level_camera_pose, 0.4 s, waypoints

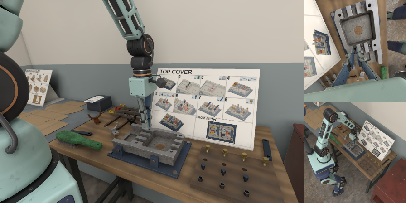R -39 279 528, 0 100 -1, -44 -1 -90, 11. Base. Camera 360, -2 34 94, 100 6 0
R490570382500600499456499410011 B500500500

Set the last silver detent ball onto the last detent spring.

R490571382499600500456499410009
